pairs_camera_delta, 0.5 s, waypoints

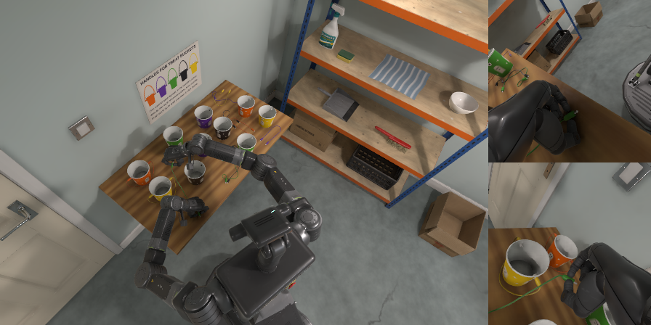R -348 12 1334, -24 49 84, -97 -17 -18, 0, tips 18 36 107, 19 54 108, 7 46 63, -10 43 56, -22 42 51. L -229 263 1400, -4 56 83, -89 35 -28, 8, tips 17 -31 107, 18 -64 108, 7 -44 74, -10 -40 66, -22 -39 60. Base. Camera 2143, 7 -52 -85

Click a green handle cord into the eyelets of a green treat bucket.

R: position x=+0 y=+0 z=+0 grip=+1 thumb thumb_x=+0 thumb_y=+12 thumb_z=-6 index index_x=+4 index_y=-15 index_z=-13 middle middle_x=+0 middle_y=+0 middle_z=+0 ring ring_x=+0 ring_y=+0 ring_z=+0 little little_x=+0 little_y=+0 little_z=+0 | L: position x=+0 y=+0 z=+0 grip=-8 thumb thumb_x=+1 thumb_y=-5 thumb_z=+0 index index_x=+1 index_y=+11 index_z=+0 middle middle_x=+0 middle_y=+0 middle_z=+0 little little_x=+0 little_y=+0 little_z=+0 | base forward=+0 left=+0 turn_left=+0.0
